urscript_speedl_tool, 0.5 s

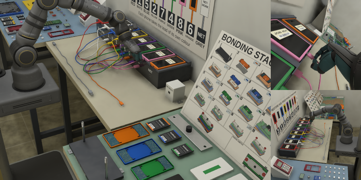R 25 719 1376, 20 98 8, 47 -3 -88, 0, tips 14 32 90, 16 45 92, 6 37 58. Base. Camera 802, 1 54 84, 100 -2 0

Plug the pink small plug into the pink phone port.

speedl(in_tool([0.007, 0.001, -0.002, 0.00, 0.00, 0.00]), a=5)
rq_move(254)
set_thumb([0.002, 0.008, -0.003])
set_index([0.001, -0.008, -0.003])
set_middle([0.000, 0.000, 0.000])
set_base([0.000, 0.000, 0.000])
